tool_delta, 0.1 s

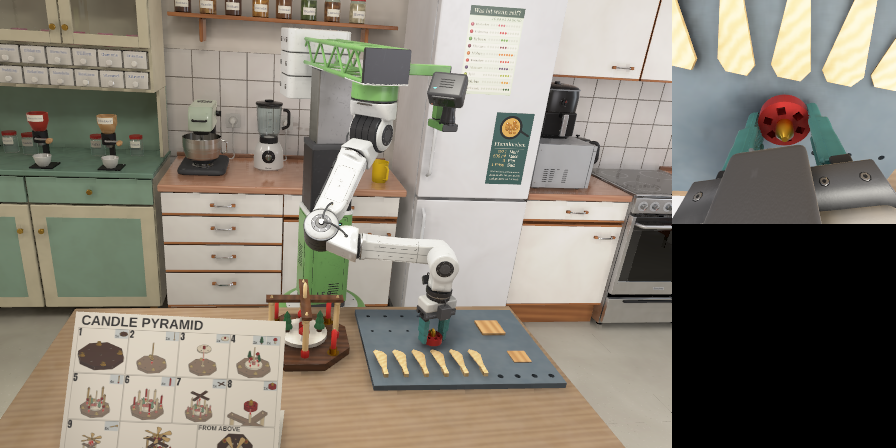R 316 793 1229, 0 100 0, -92 0 -38, 51. Base. Camera 834, 2 36 93, 100 -6 0

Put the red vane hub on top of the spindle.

R498512464500500500490 B500500500
